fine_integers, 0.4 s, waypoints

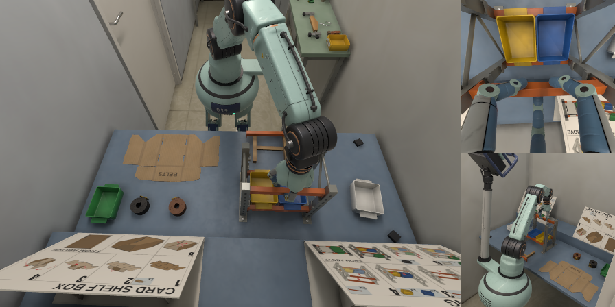R 563 213 243, 4 2 -100, 53 85 4, 32, tips 0 -29 147, 27 14 147, -11 6 149. Base. Camera 801 68 842, -52 -4 -86, -4 100 -2
56317,21296,24310,8510,29865,524,3198,0,-2901,14656,2683,1409,14711,-1098,629,14922,0,0,0

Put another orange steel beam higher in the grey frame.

56558,21327,24409,8502,29823,519,1655,0,-2780,14624,2434,1401,14641,-251,148,14521,0,42,0
